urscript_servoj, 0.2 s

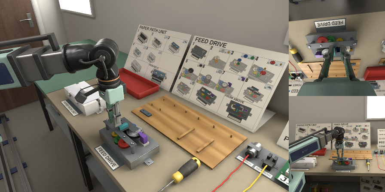R joints 41 97 43 43 0 -97 -37, 461 -353 111, 0 0 -100, 6 100 0, 18. Torso joints 634. Base. Camera 203 -847 512, 54 68 -50, 77 -63 -4
servoj([0.7104, 1.6895, 0.043, 0.043, 0.0011, -1.6876, -0.6522])
rq_move(207)
set_torso([0.634])
set_base([0.000, 0.000, 0.0000])

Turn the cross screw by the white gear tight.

servoj([0.6912, 1.6918, 0.038, 0.038, 0.0019, -1.6905, -1.1911])
set_base([0.000, 0.000, -0.0001])
